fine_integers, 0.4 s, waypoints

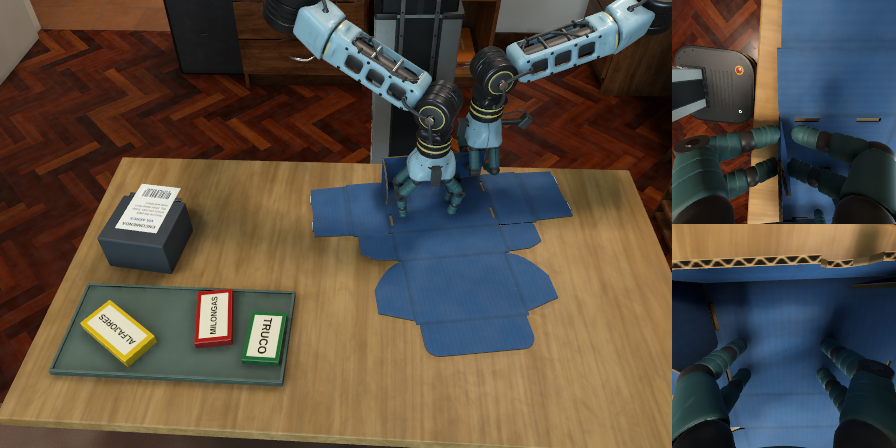R 478 -16 17, 0 0 -100, -9 100 0, 75, tips 19 -46 131, 19 45 131, -19 45 131, -19 -46 131. L 389 85 25, 0 -1 -100, 99 11 0, 9, tips 19 14 107, 19 -11 106, -19 -12 107, -19 10 107. Base. Camera 1279 -147 802, -69 -4 -73, -3 100 -2
47838,-1555,1666,1459,-31380,42,7547,1876,-4634,13135,1857,4534,13089,-1857,4522,13087,-1857,-4624,13133,38871,8549,2456,20980,23326,-63,884,1865,1388,10663,1857,-1116,10592,-1857,-1151,10742,-1857,1024,10679,0,0,0

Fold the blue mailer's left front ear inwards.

47762,-1661,818,1465,-31372,-62,7716,1880,-4427,13183,1857,4866,13102,-1857,4793,13092,-1857,-4354,13138,39219,9019,6647,20633,23691,-147,3200,1864,2308,10907,1857,-2743,11014,-1857,-2742,10938,-1857,2805,10964,9,-23,-5
